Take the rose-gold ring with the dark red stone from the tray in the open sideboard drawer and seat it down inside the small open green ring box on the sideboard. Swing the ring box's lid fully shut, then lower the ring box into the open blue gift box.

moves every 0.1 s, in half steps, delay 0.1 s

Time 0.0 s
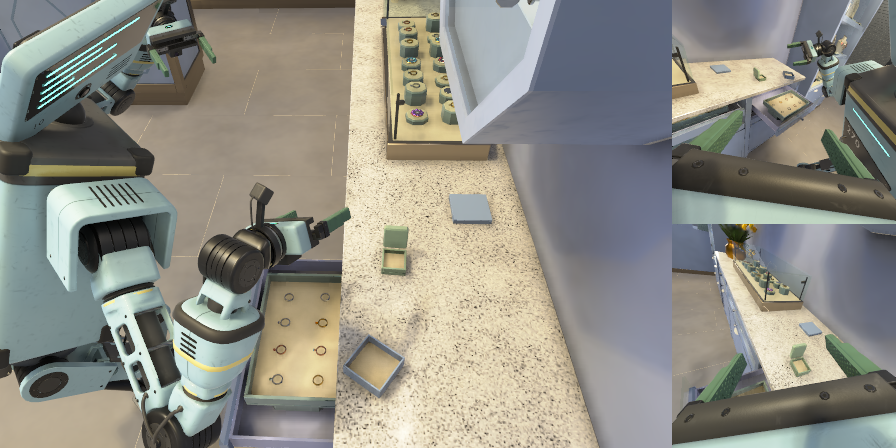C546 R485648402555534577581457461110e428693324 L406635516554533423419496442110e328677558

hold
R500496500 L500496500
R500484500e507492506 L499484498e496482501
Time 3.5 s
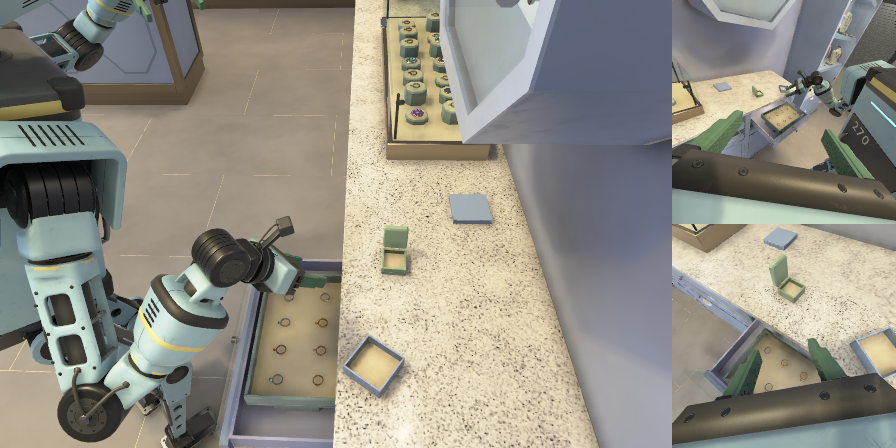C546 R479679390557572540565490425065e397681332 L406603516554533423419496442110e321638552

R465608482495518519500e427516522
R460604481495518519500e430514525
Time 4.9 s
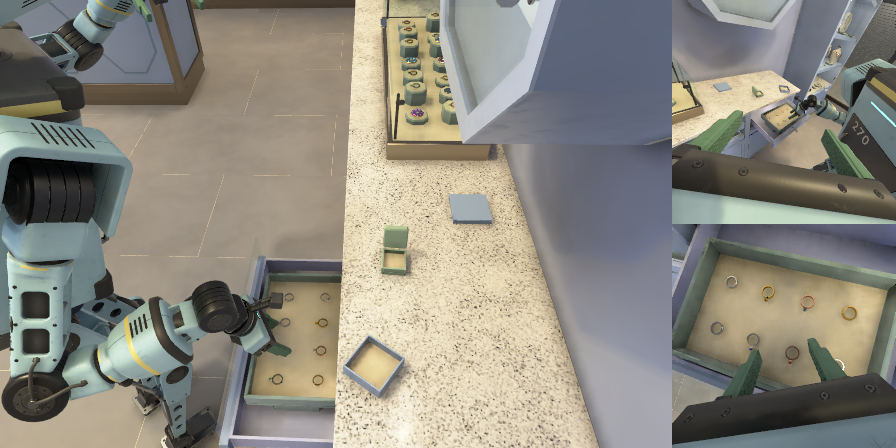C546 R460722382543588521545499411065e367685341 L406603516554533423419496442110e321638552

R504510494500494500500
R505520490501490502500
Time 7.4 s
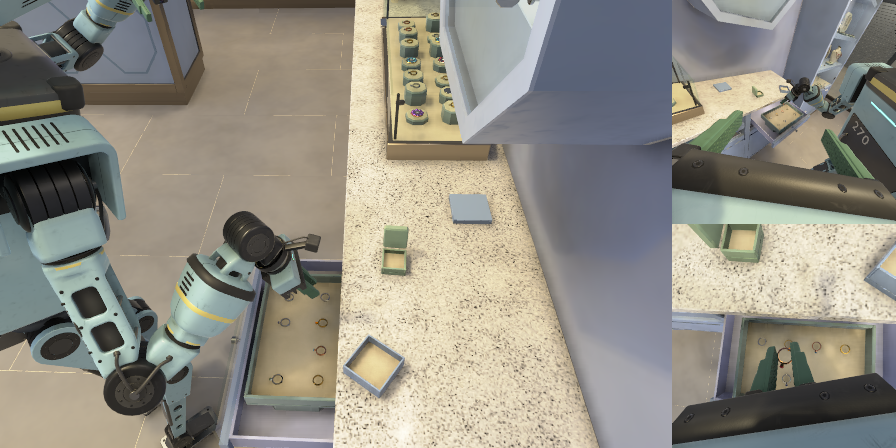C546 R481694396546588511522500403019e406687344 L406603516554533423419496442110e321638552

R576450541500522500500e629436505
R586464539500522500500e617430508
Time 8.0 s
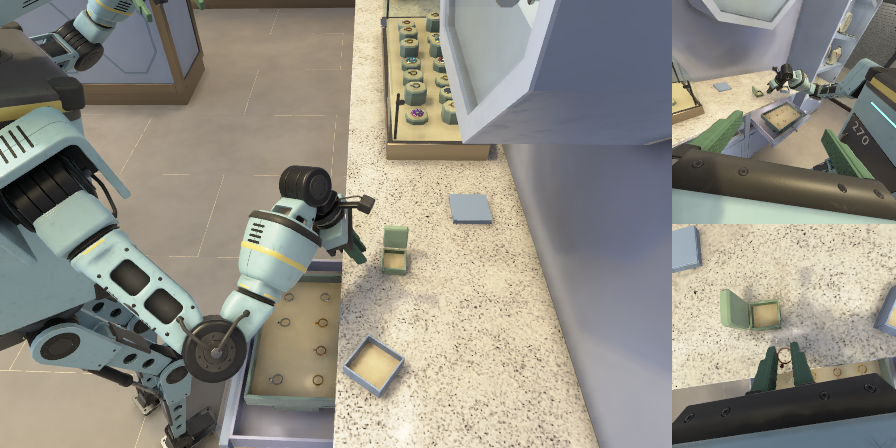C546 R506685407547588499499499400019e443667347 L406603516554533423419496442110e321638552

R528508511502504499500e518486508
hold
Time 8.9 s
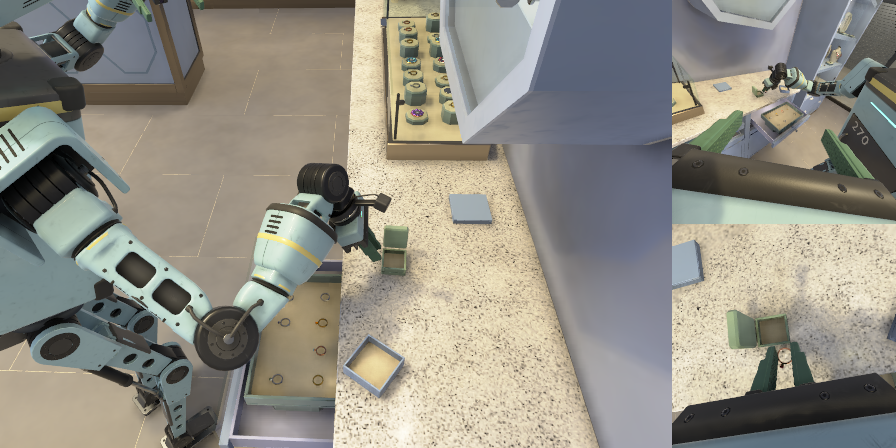C546 R514687410547588497495500400019e449662350 L406603516554533423419496442110e321638552

R544532513500506500500e516492524
R522524506
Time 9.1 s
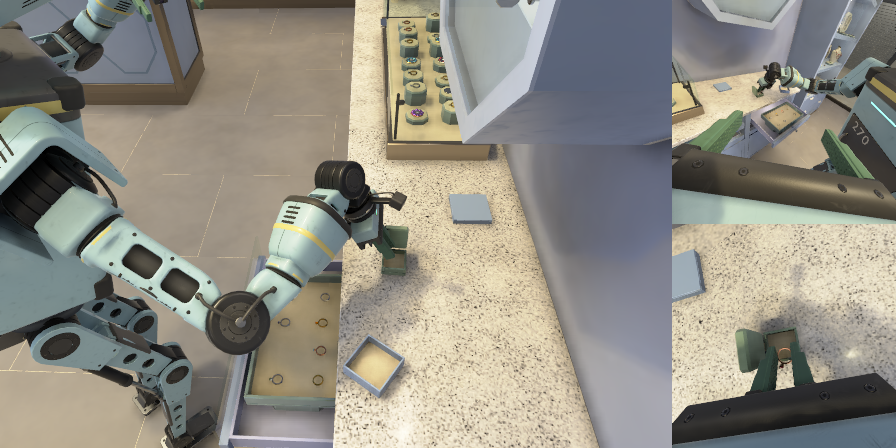C546 R521689413546588495491499400019e453659353 L406603516554533423419496442110e321638552

R505516502
R500512500
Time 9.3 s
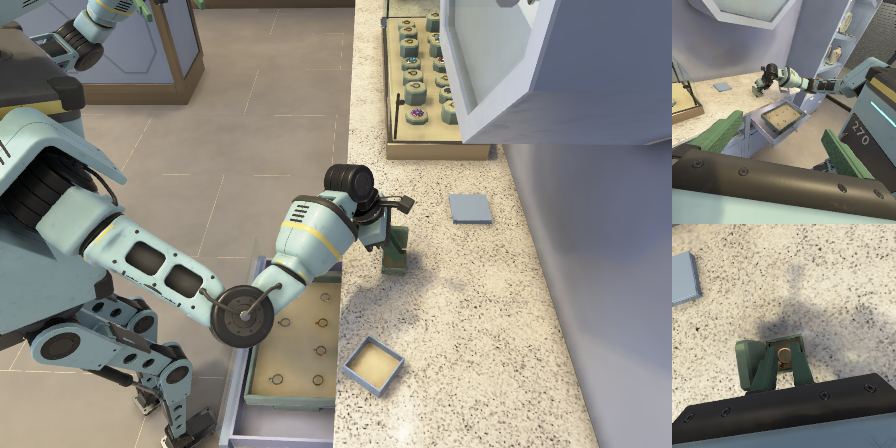C546 R523692413546588495490499400019e454659355 L406603516554533423419496442110e321638552

R500514500
R500514500
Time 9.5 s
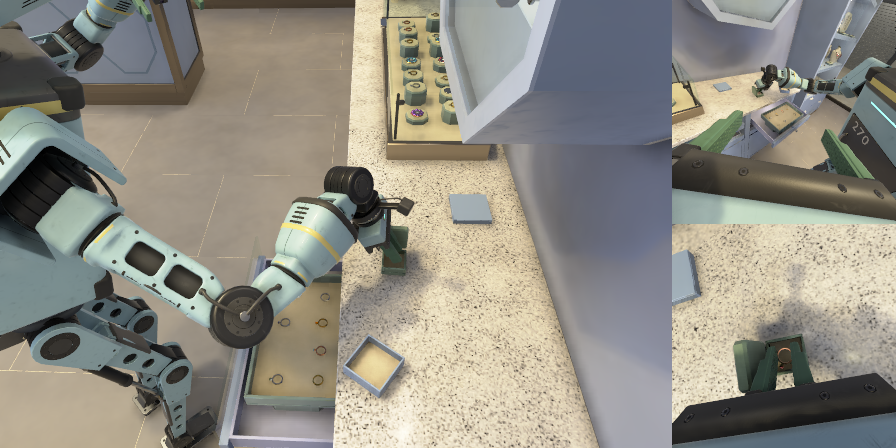C546 R523693414547588495490500400019e453659355 L406603516554533423419496442110e321638552

R500512500
R500512500
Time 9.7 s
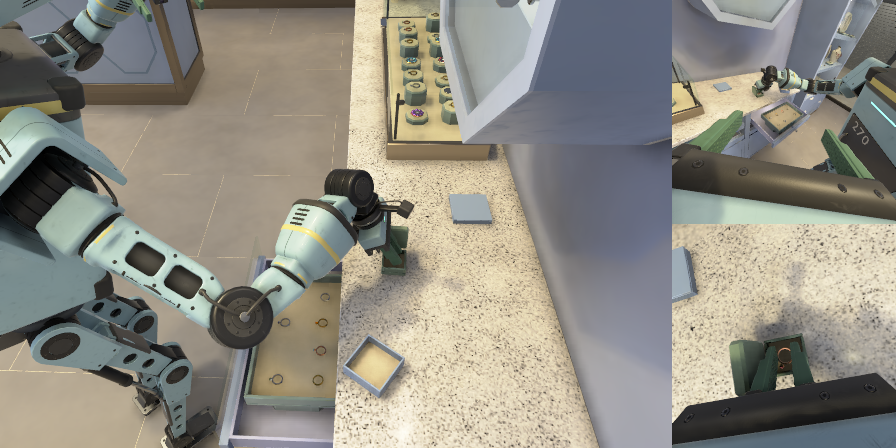C546 R524695413547588495490500400019e453660355 L406603516554533423419496442110e321638552

R500510500
R500506500
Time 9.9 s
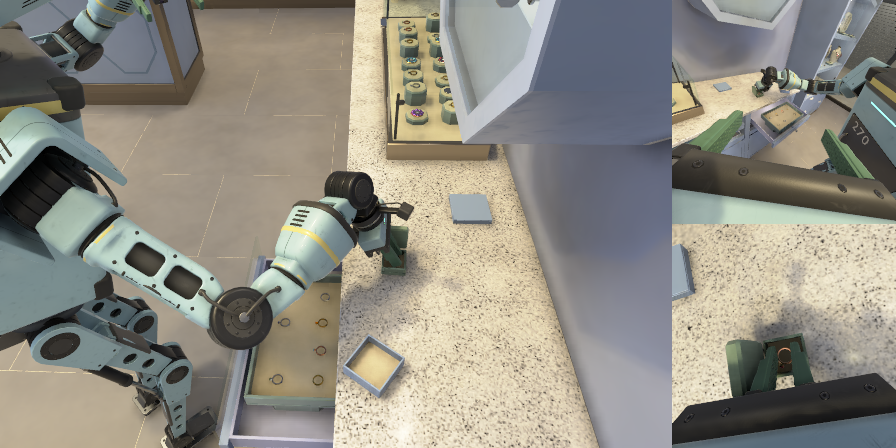C546 R524696413547588495490500400019e453660355 L406603516554533423419496442110e321638552

hold
hold
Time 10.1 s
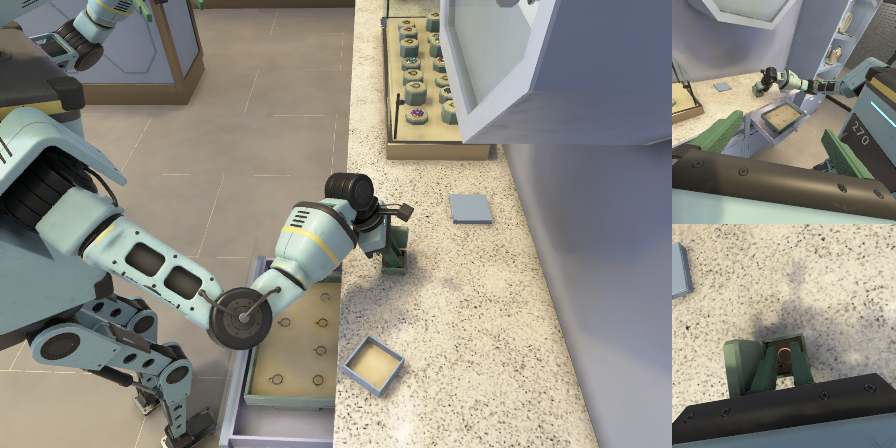C546 R524697413547588495490500400019e453660355 L406603516554533423419496442110e321638552

R500500500500500500514
R500500500500500500504
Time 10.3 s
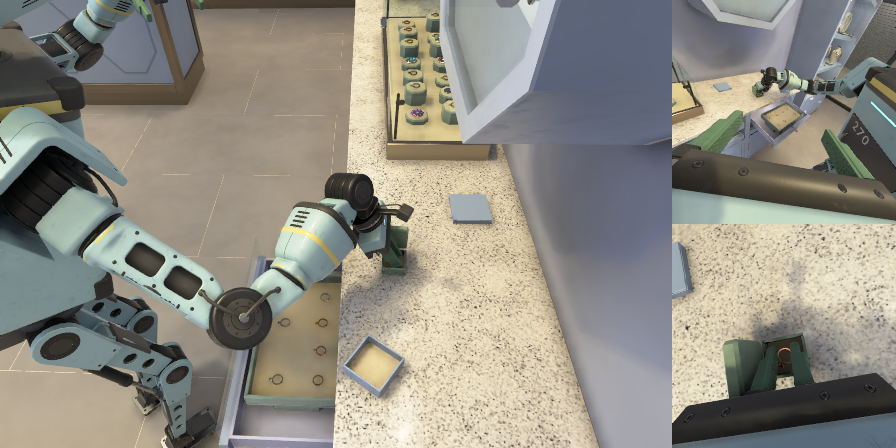C546 R524697413547588495490500400019e453660355 L406603516554533423419496442110e321638552

hold
R500498500
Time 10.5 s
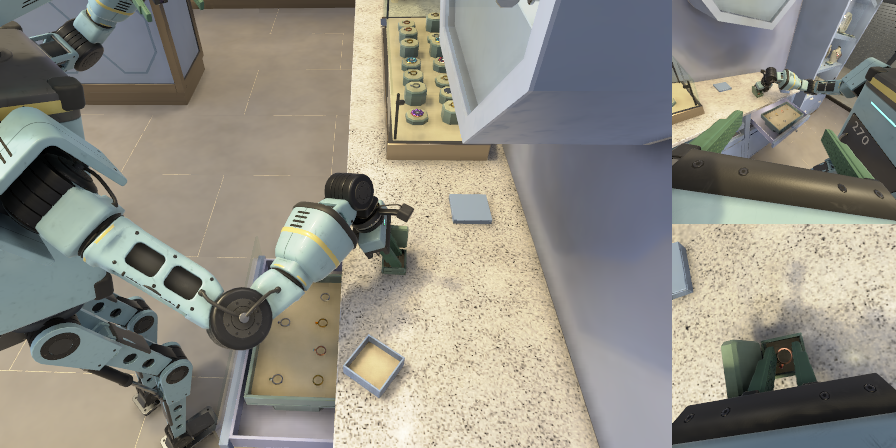C546 R524697413547588495490500400023e453660355 L406603516554533423419496442110e321638552

R500484500
R502468499
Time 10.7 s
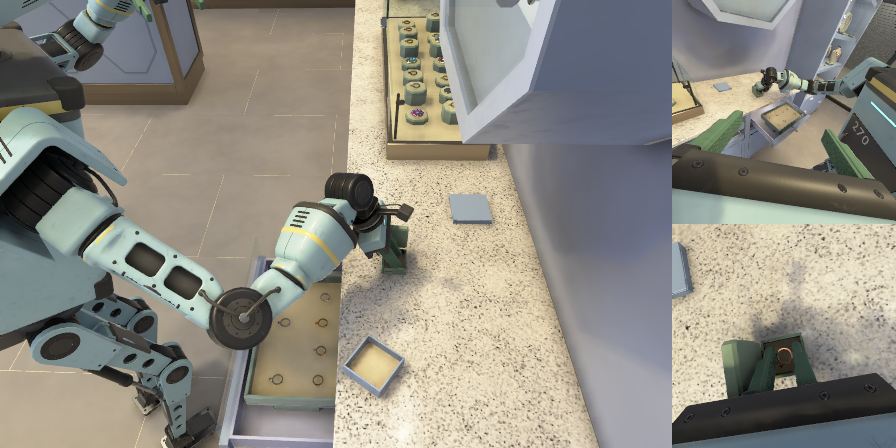C546 R523696413547588495490500400023e453660355 L406603516554533423419496442110e321638552

R503452501
R501442502e521464494
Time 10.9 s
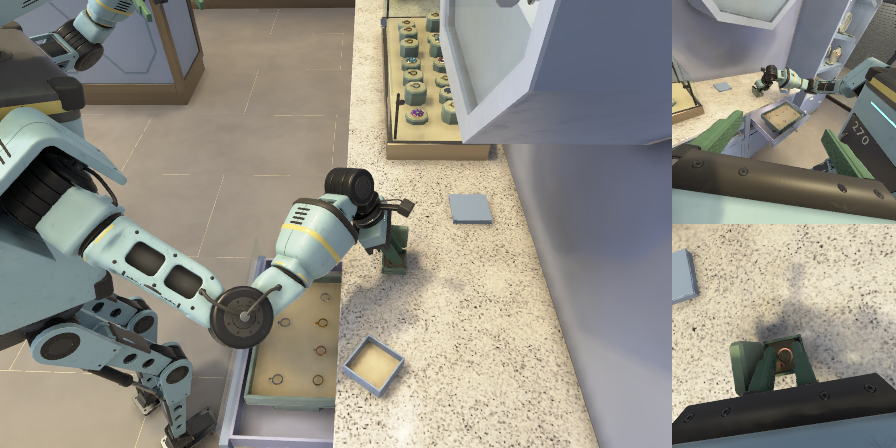C546 R524692413547588495490500400023e453659355 L406603516554533423419496442110e321638552

R503432501e524458495
R503432501e521460498
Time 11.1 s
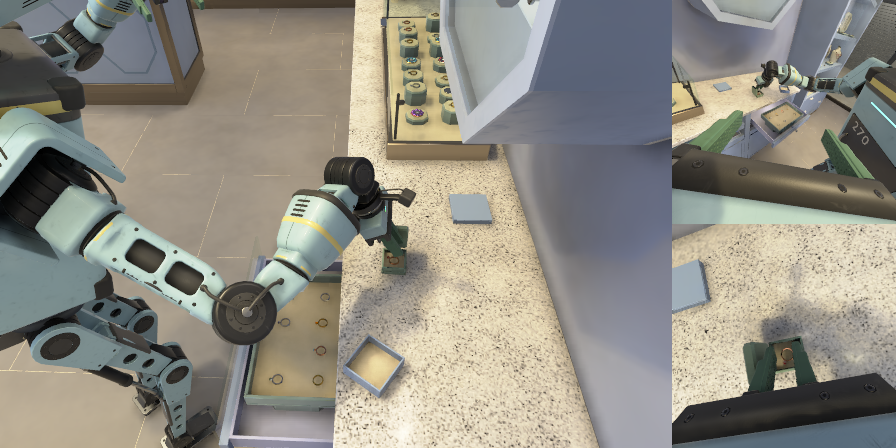C546 R524686414547588495490500400023e455656355 L406603516554533423419496442110e321638552

R501456502e514474499
R500486500
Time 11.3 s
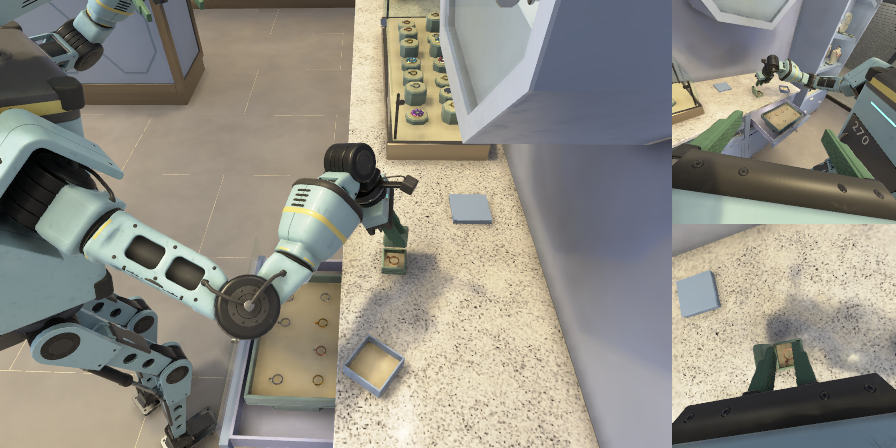C546 R524678414547588495490500400023e458652355 L406603516554533423419496442110e321638552

R500502500501500502500
hold
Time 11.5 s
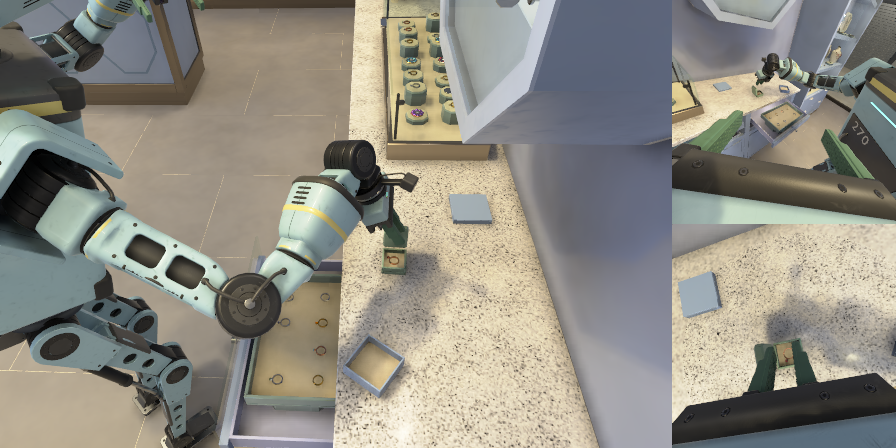C546 R524678414547588495490500400023e458650354 L406603516554533423419496442110e321638552

R500500500
hold
R500500506
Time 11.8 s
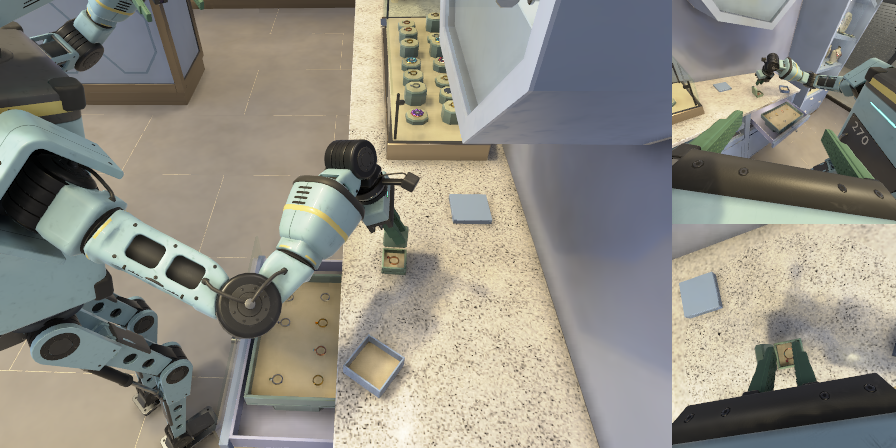C546 R524678414546588495490500400023e459650354 L406603516554533423419496442110e321638552

R502498538e512496530
R502498572500498500500e521492554
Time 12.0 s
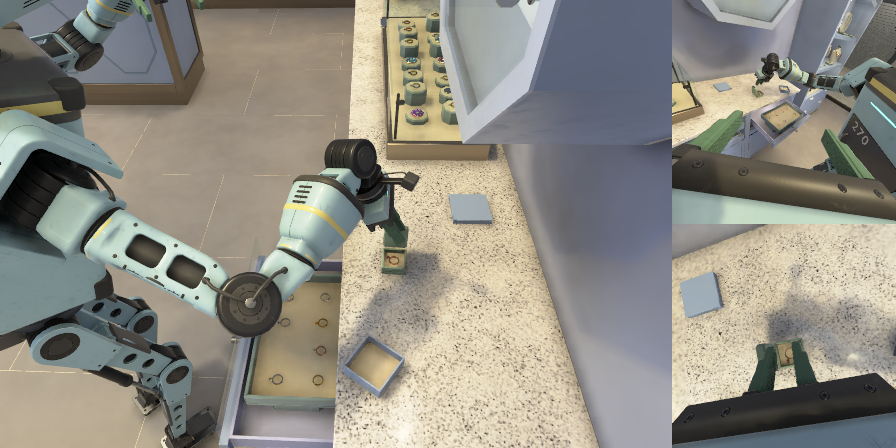C546 R524678415546589495490500400023e459650355 L406603516554533423419496442110e321638552

R505500584499498498500e523486564
R506506575e517490560
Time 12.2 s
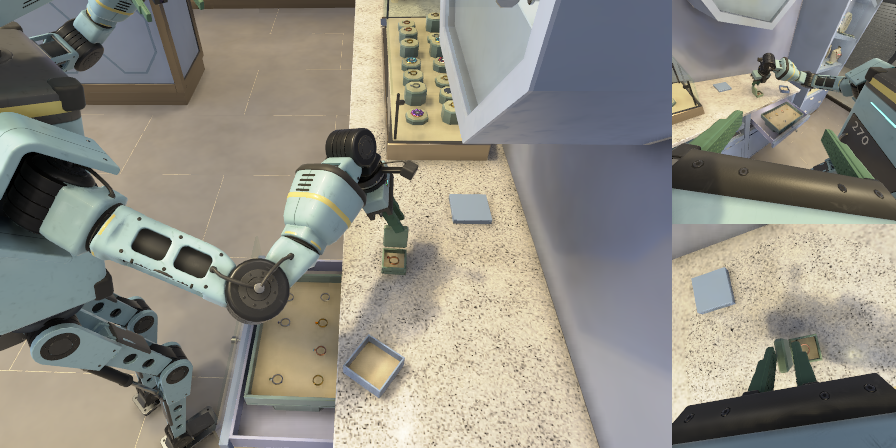C546 R524678424546589496491500400023e461650361 L406603516554533423419496442110e321638552

R506516547
R501528519
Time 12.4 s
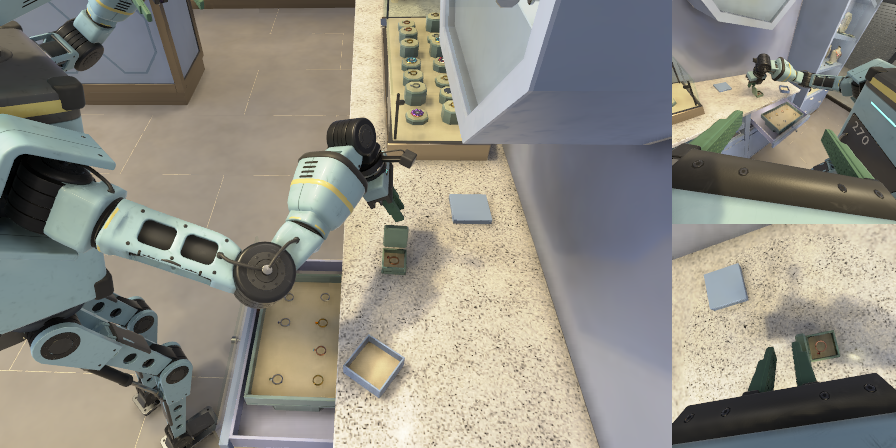C546 R525679432547588496491500400023e463648367 L406603516554533423419496442110e321637552

R498522490
R496510469
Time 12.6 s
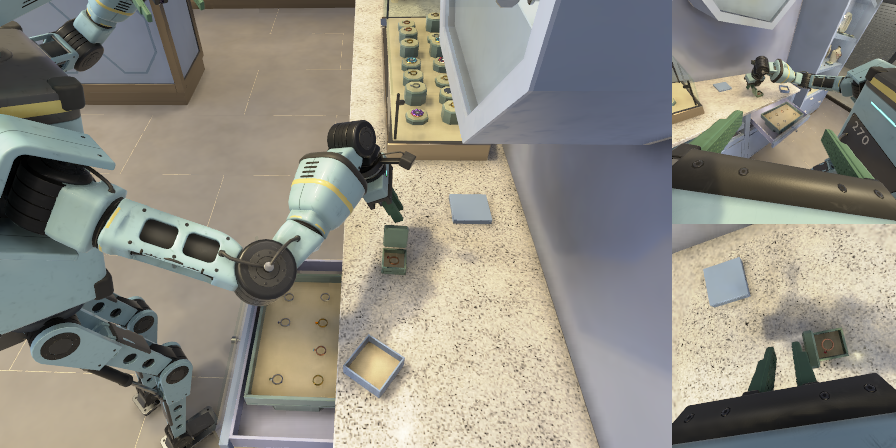C546 R525682432547588496491500400023e463649369 L406603516554533423419496442110e321638552

R497502460501500497500
R496498463
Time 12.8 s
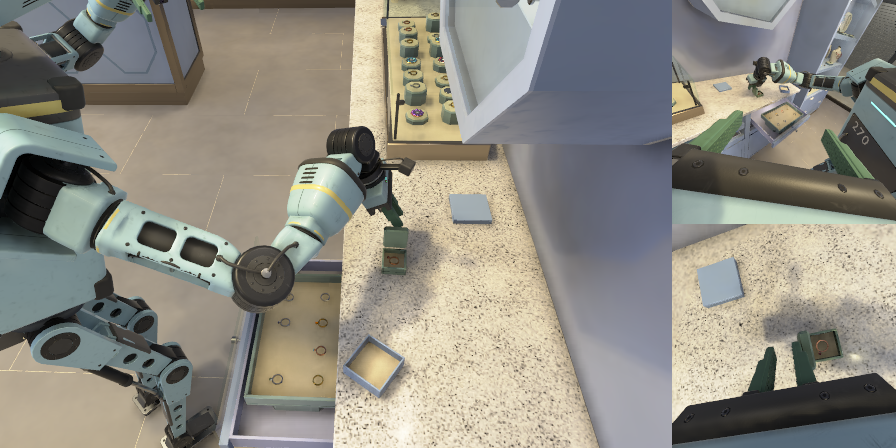C546 R525682429547588496491500400023e462649366 L406603516554533423419496442110e321638552

R497500465
R498504467
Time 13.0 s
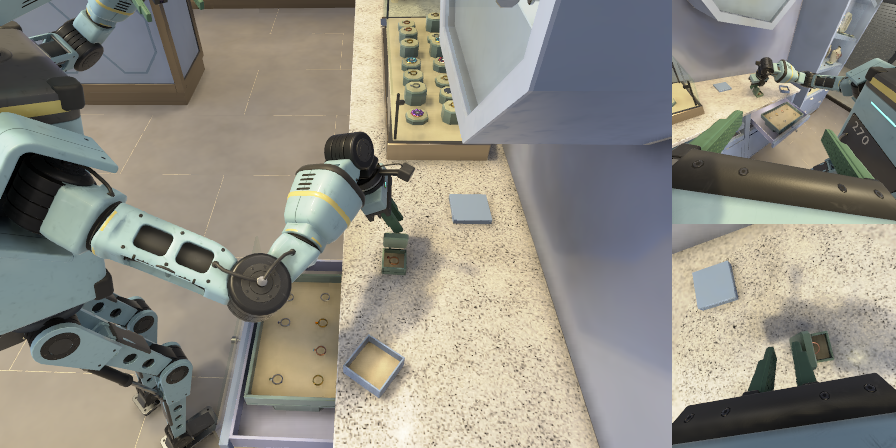C546 R524682425548588496491500400023e461649362 L406603516554533423419496442110e321638552

R498510467
R496514469
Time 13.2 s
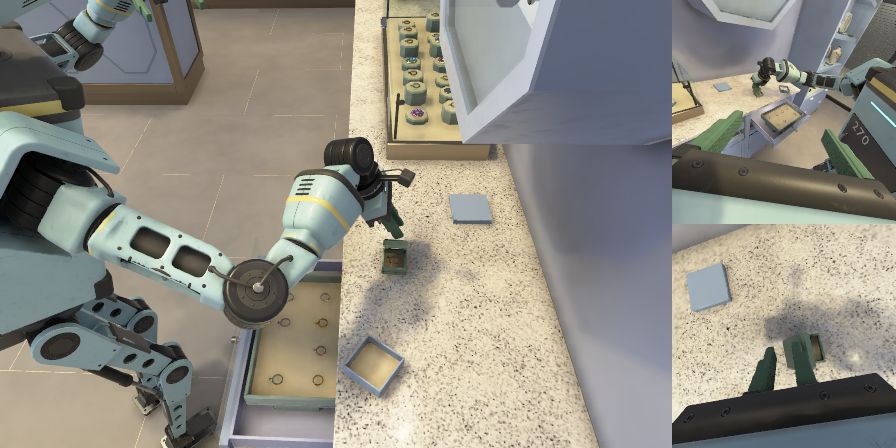C546 R524683421548588496491500400023e461648358 L406603516554533423419496442110e321638552

R498516473
R498518477
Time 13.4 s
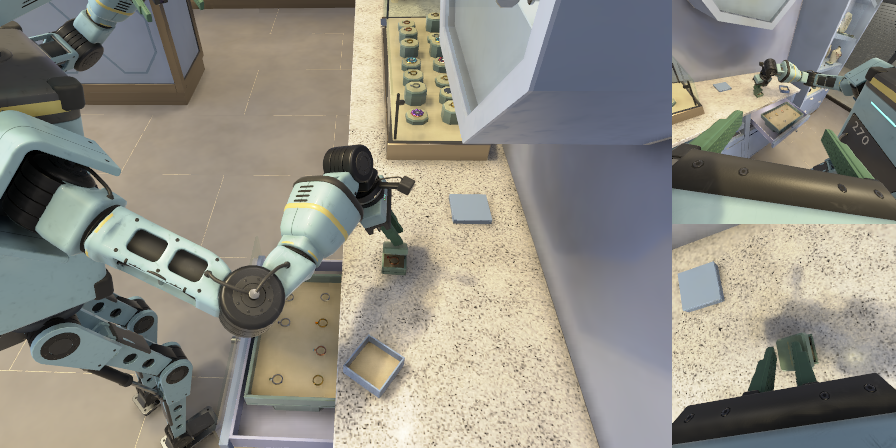C546 R524685418548588496491500400023e460648355 L406603516554533423419496442110e321638552

R498520484
R499518486
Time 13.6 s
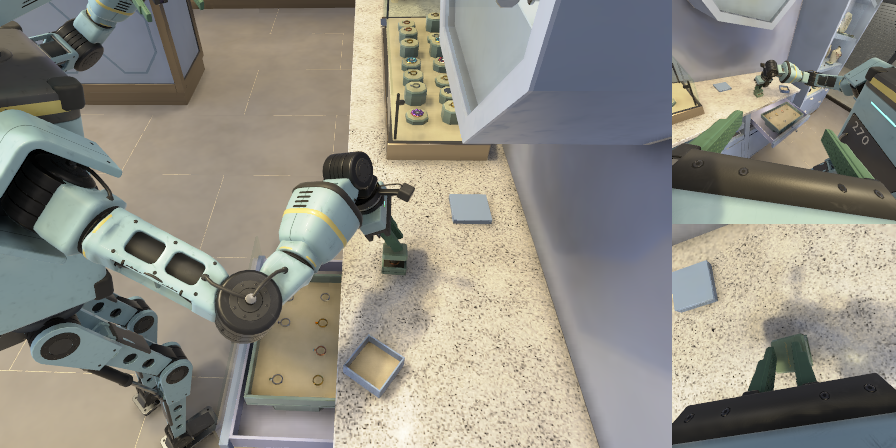C546 R524687416548588496491500400023e459648352 L406603516554533423419496442110e321638552

R500516489
R499514492
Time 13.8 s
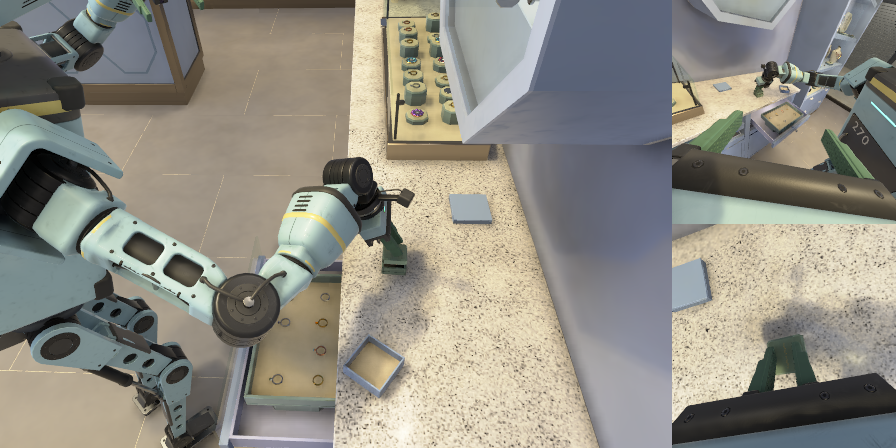C546 R524688414548588496491500400023e458648351 L406603516554533423419496442110e321638552

R499514496
R499510498499500498500
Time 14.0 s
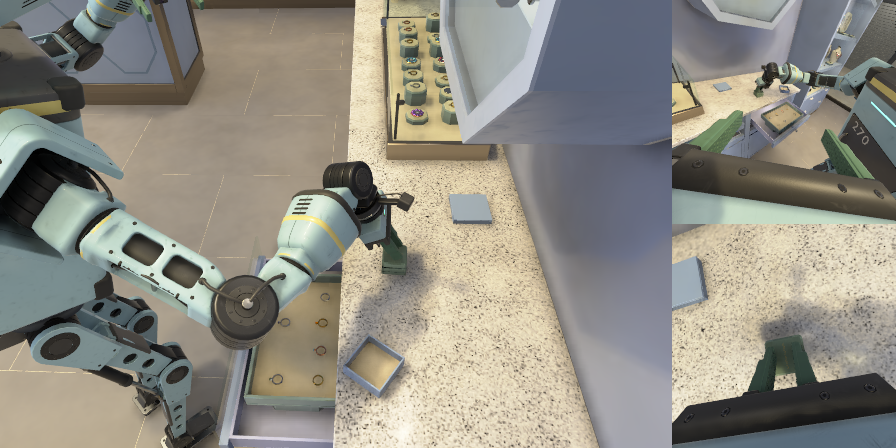C546 R523690413548588496491500400023e458648350 L406603516554533423419496442110e321638552

hold
hold
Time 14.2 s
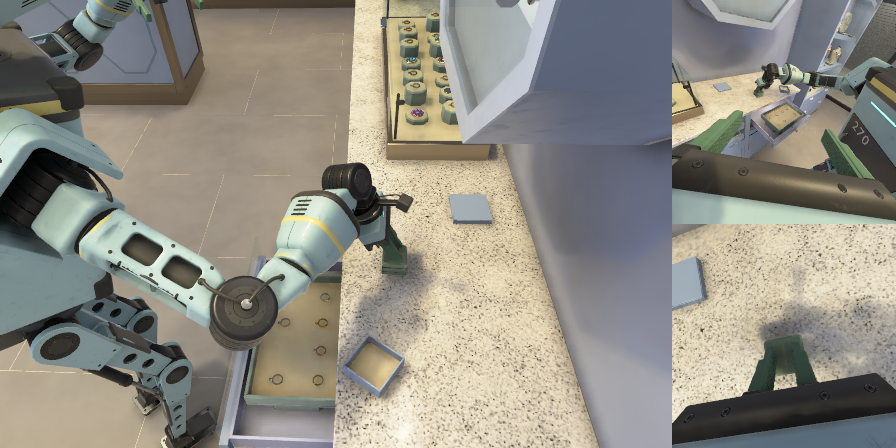C546 R523690413549587496491500400023e457648350 L406603516554533423419496442110e321638552

R500500500
R498496501499500503540
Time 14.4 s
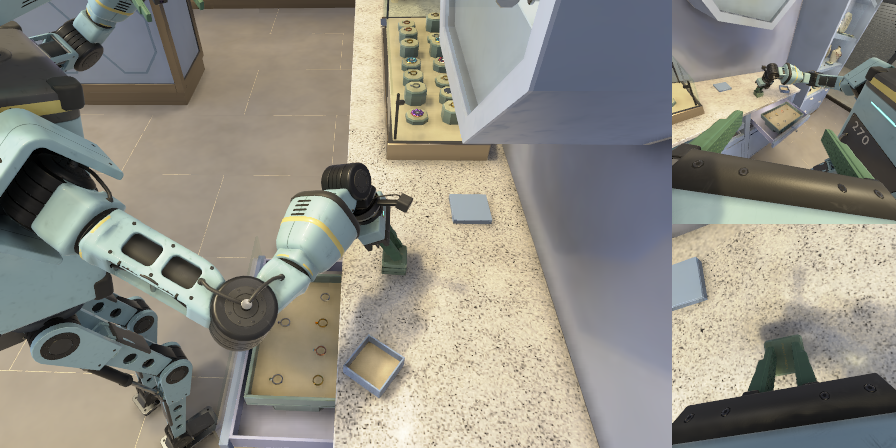C546 R523690413549587496491500400023e457648350 L406603516554533423419496442110e321638552

R493492503501500502540
R488490503500500500540
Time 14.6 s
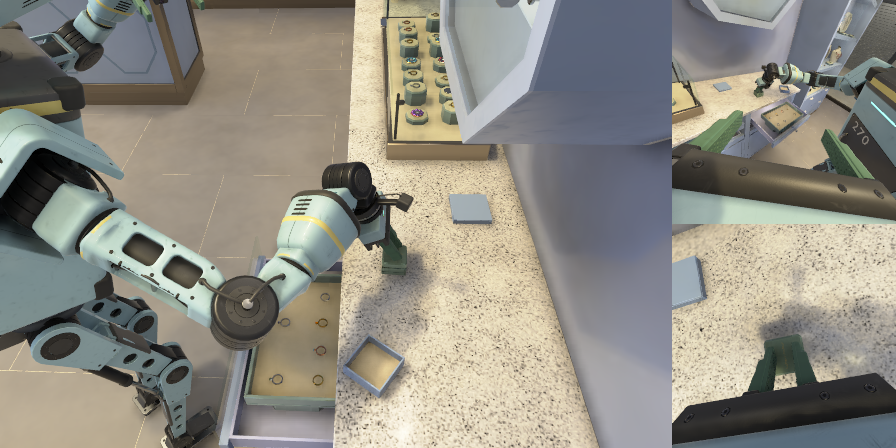C546 R523690413548588496491500400030e458648350 L406603516554533423419496442110e321638552

R489494500500500500535
hold
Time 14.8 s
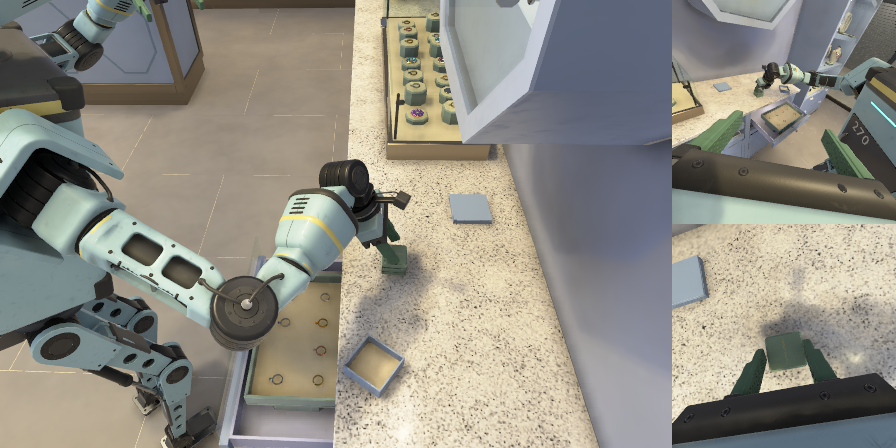C546 R522689414548588496491500400059e458648349 L406603516554533423419496442110e321638552

hold
hold
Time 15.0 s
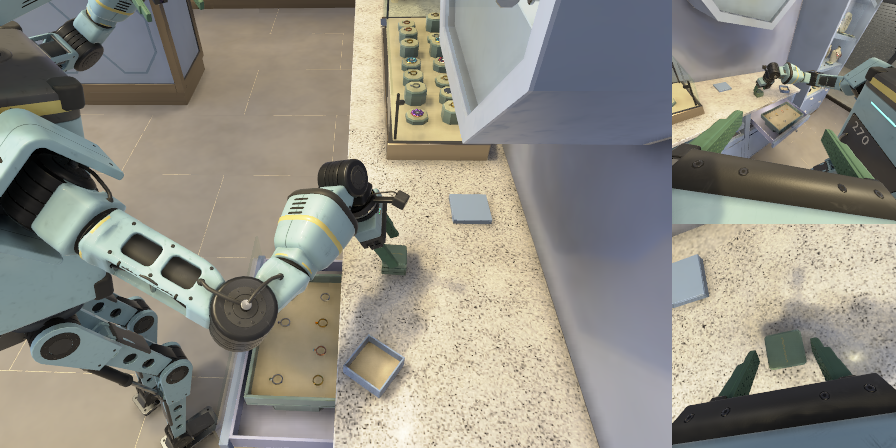C546 R521689414548588496491500400072e457648349 L406603516554533423419496442110e321638552

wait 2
R506512500
R513524499
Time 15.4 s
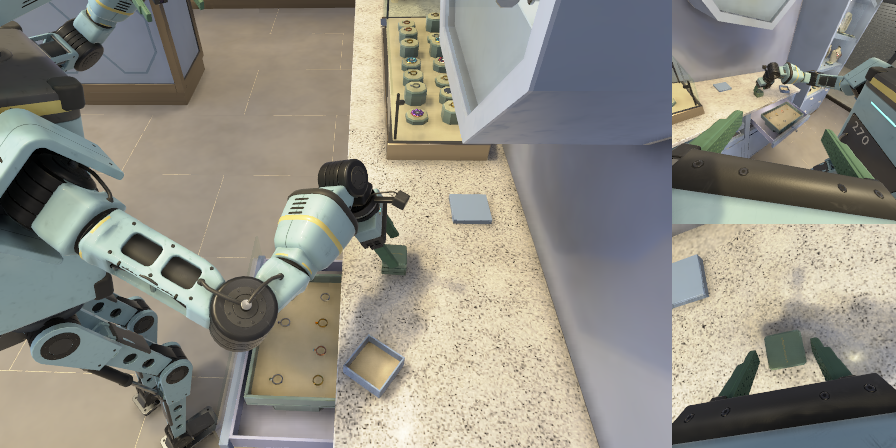C546 R521689414548588496491500400072e457648349 L406603516554533423419496442110e321638552

R511530500
R506524500
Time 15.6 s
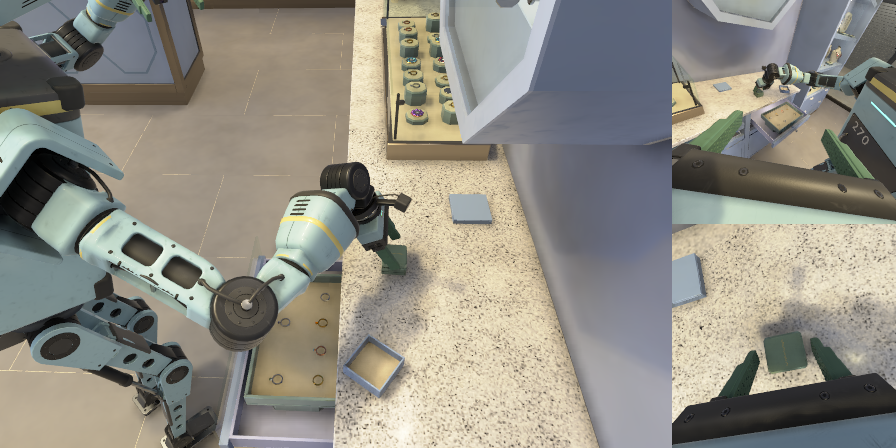C546 R523691413548588496491500400072e457649350 L406603516554533423419496442110e321638552

R502516499
R502508499
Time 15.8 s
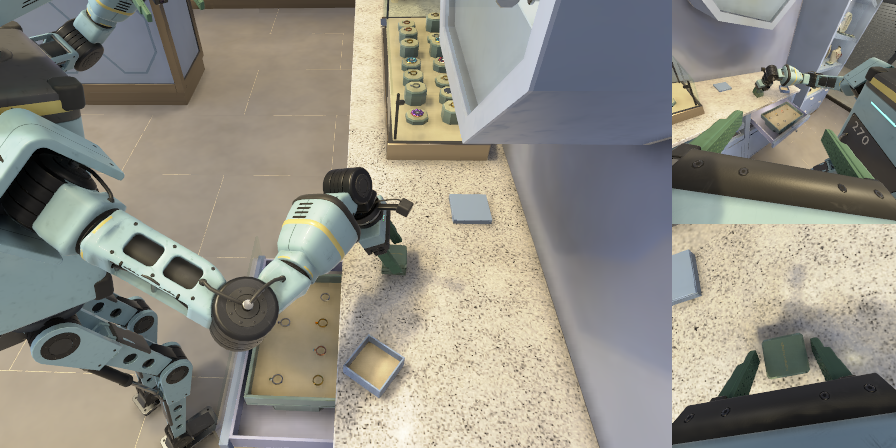C546 R523694413548588496491500400072e457649350 L406603516554533423419496442110e321638552

hold
hold
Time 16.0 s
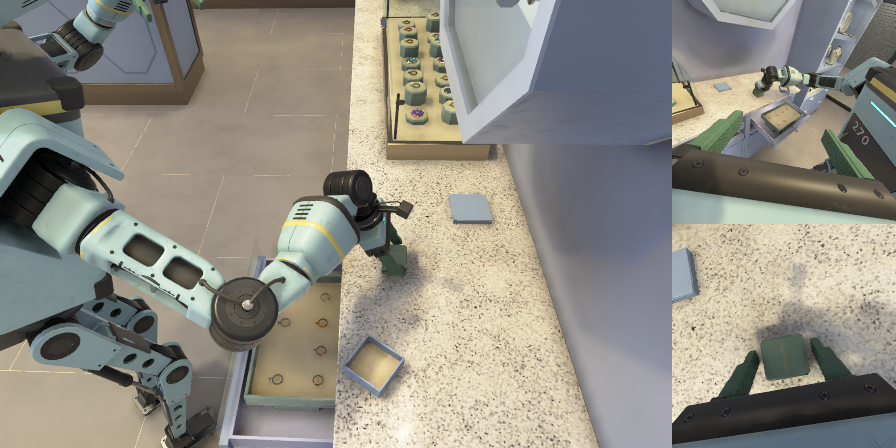C546 R524695413548588496491500400072e457650350 L406603516554533423419496442110e321638552

R498500501500500500474
hold
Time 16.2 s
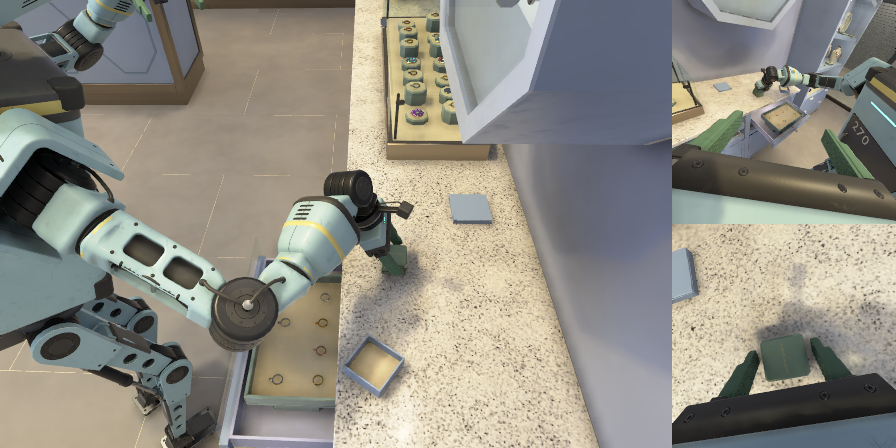C546 R524695413548588496491500400072e457650350 L406603516554533423419496442110e321638552

R500500500
hold
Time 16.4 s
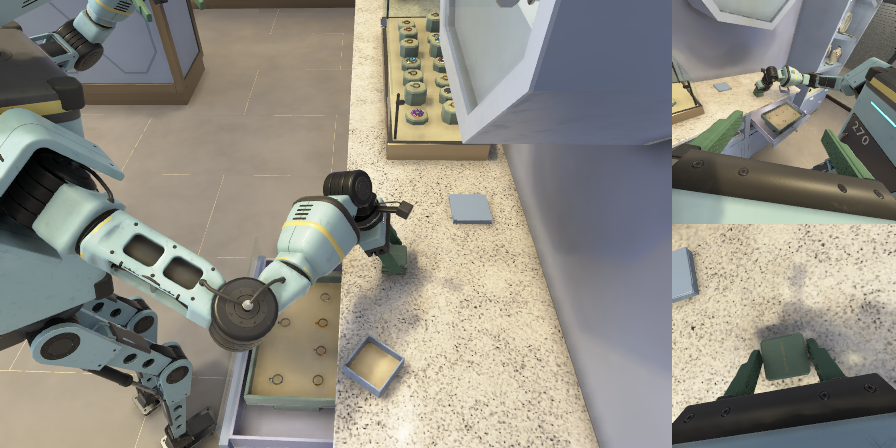C546 R523695413548588496491500400056e457650350 L406603516554533423419496442110e321638552

hold
hold
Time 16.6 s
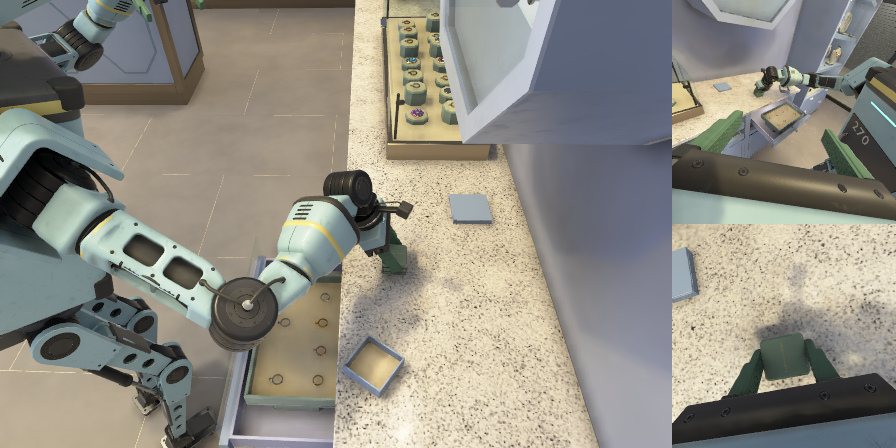C546 R523695413548588496491500400055e457650350 L406603516554533423419496442110e321638552

R495468483500510500500
R489440461500520500500
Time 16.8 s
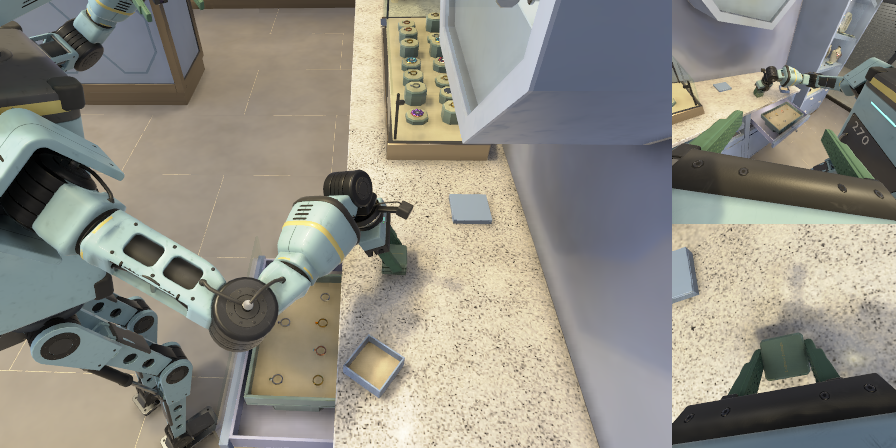C546 R523695413548588495491500400055e457650350 L406603516554533423419496442110e321638552

R484438442500528500500
R479462429500534500500
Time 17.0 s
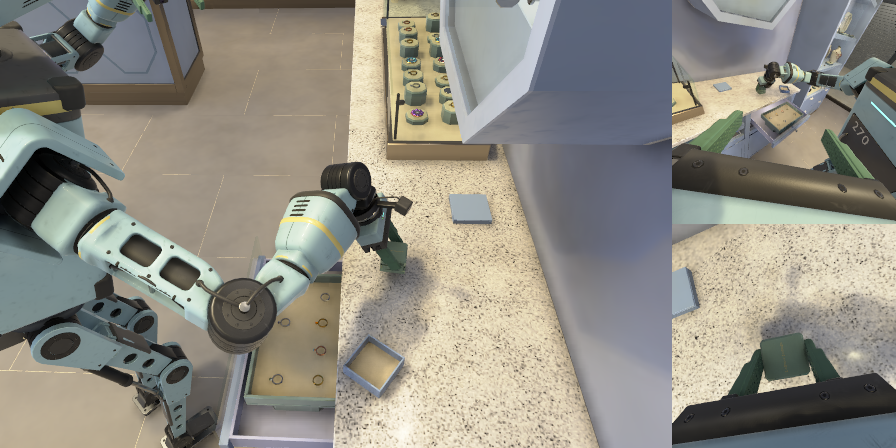C546 R522687408548588492482500402055e457647348 L406603516554533423419496442110e321638552

R478478416500538500500
R475488409498538501500
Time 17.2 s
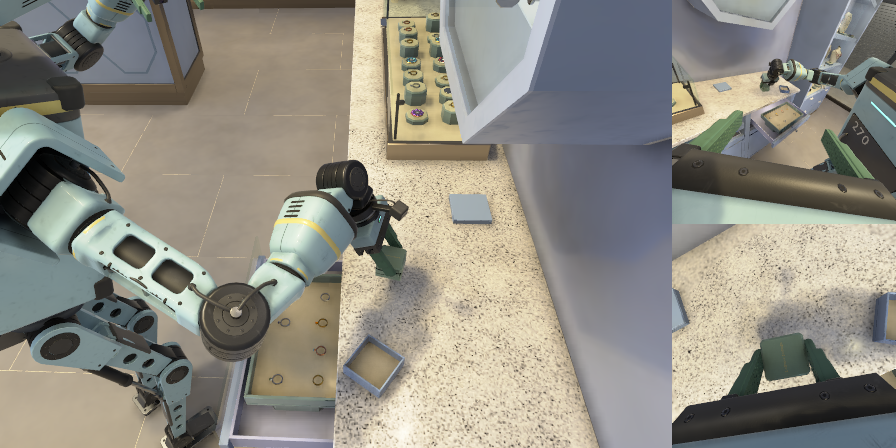C546 R520684400546588485469501405055e456644343 L406603516554533423419496442110e321638552

R474492405498538501500
R473492410500538500500
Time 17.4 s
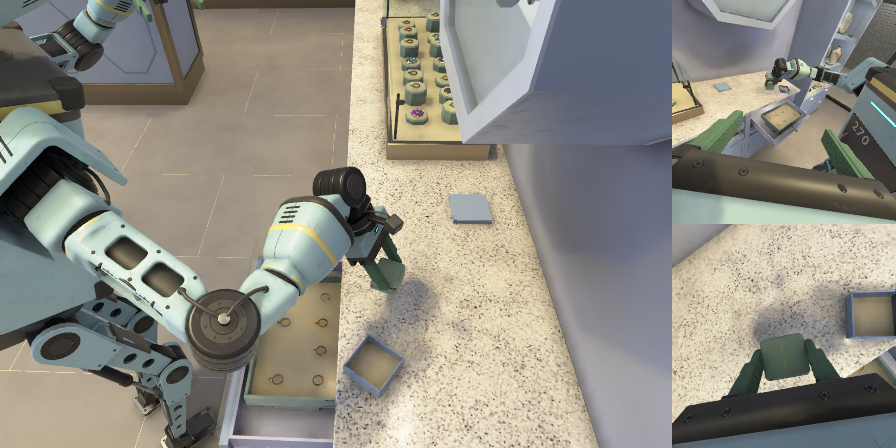C546 R517683390543587479456500410055e454640337 L406603516554533423419496442110e321638552

R478492423500532500500
R483494440500524500500
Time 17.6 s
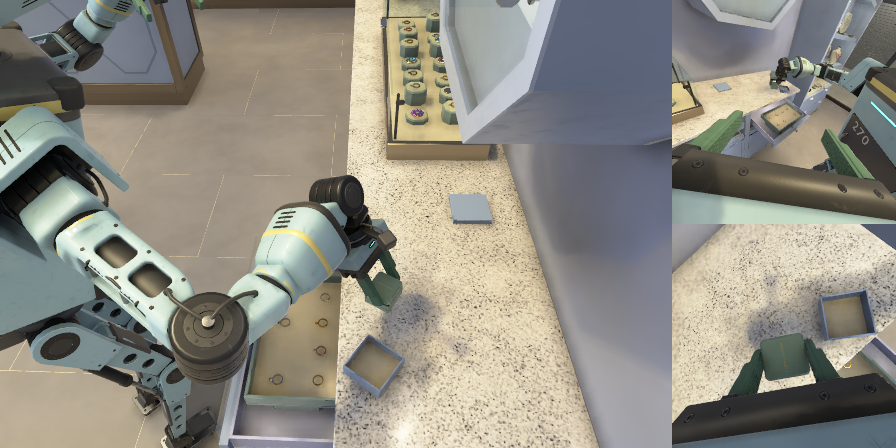C546 R514682380540587473444500417055e452633331 L406603516554533423419496442110e321638552

R489498468
R496498491500504500500
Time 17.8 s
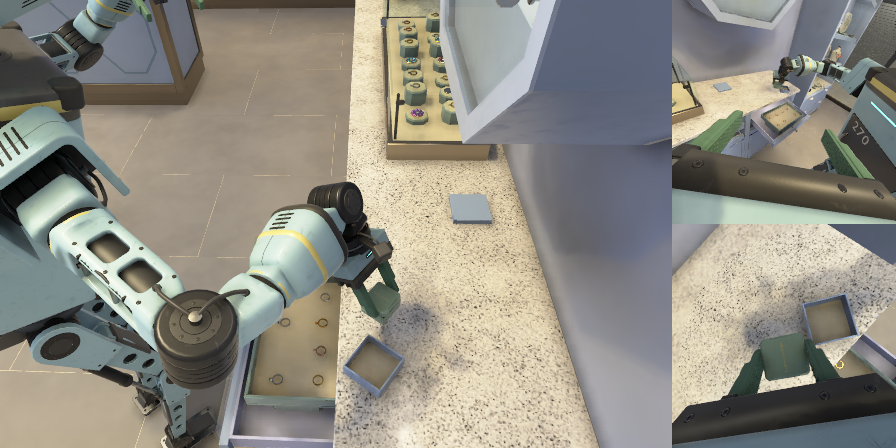C546 R513681375538587470438500422055e451627327 L406603516554533423419496442110e321638552

R500500500
hold
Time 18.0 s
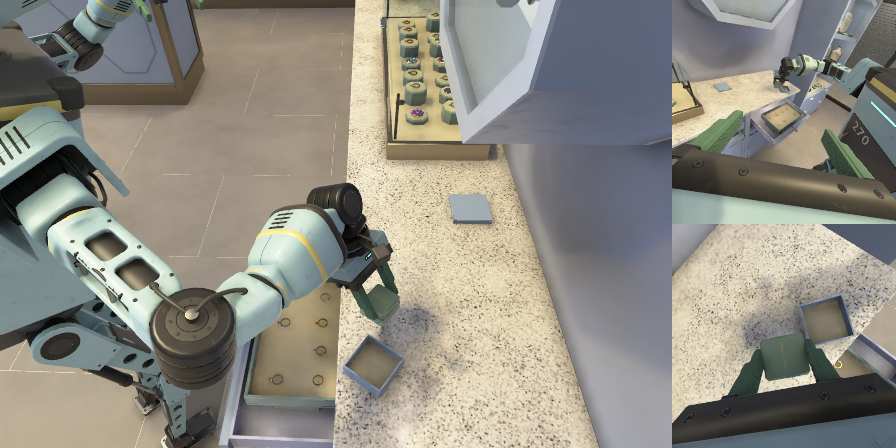C546 R513681374538587470437500422055e450625326 L406603516554533423419496442110e321638552

hold
hold
R496502474
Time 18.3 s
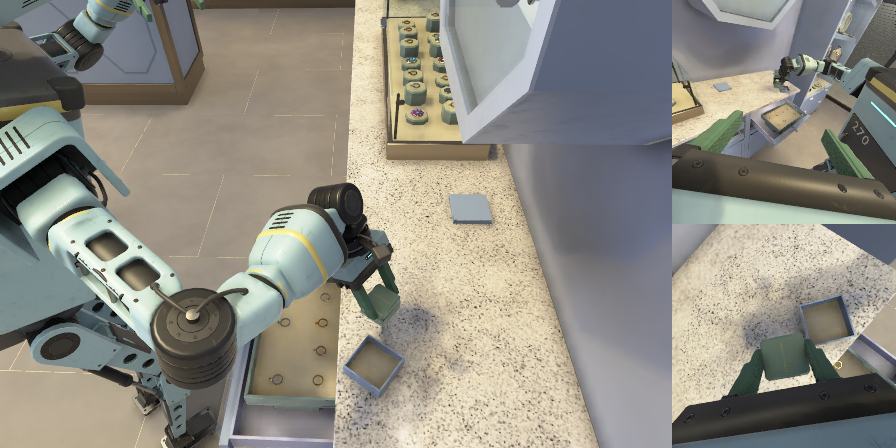C546 R513681374538587470437500422055e450625326 L406603516554533423419496442110e321638552

R495504448500498500500
R493504432500496500500
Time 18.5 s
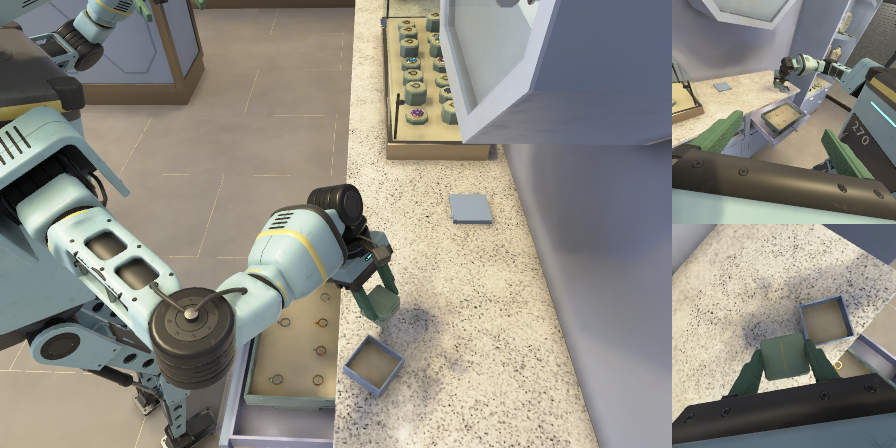C546 R512682372538587470437500422055e450622325 L406603516554533423419496442110e321638552

R489506429500496500500
R489506433
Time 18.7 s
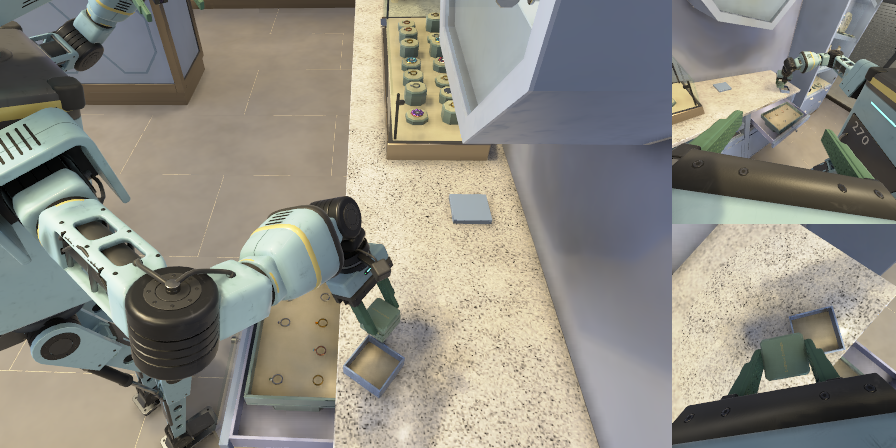C546 R512682365538587470438500421055e448607323 L406603516554533423419496442110e321638552

R491510445500498500500
R494518464
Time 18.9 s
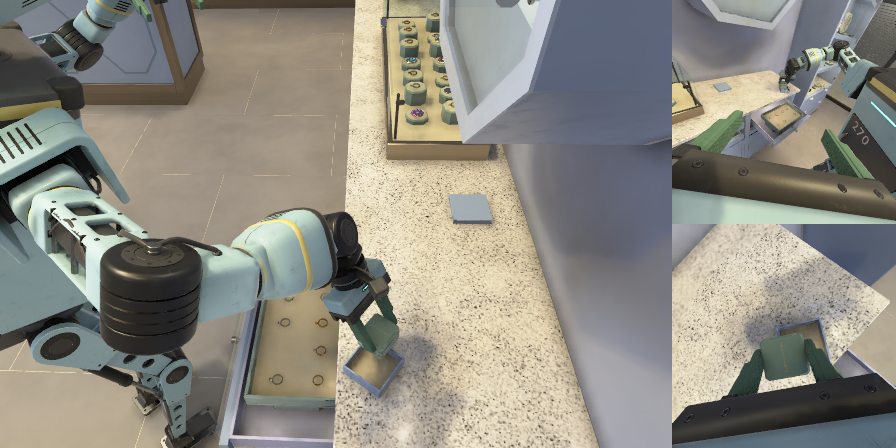C546 R510683358539587470439500421055e446596323 L406603516554533423419496442110e321638552

R498524479
R499528492
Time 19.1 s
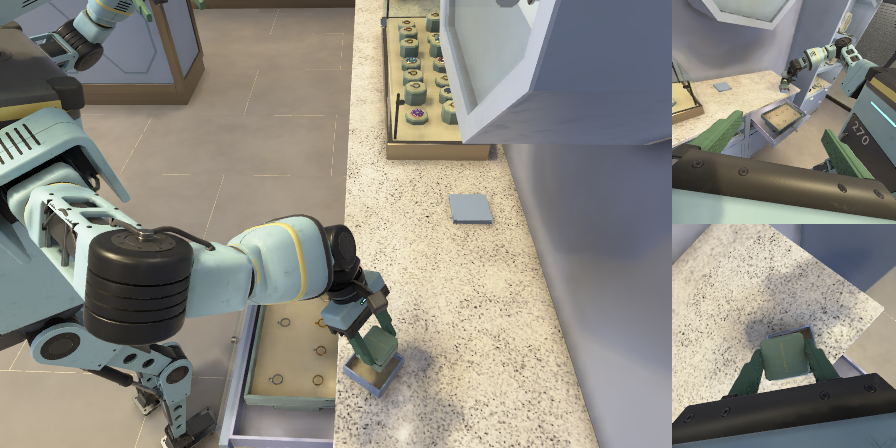C546 R510685353539587471440500420055e445593323 L406603516554533423419496442110e321638552

R499528498
R500524500
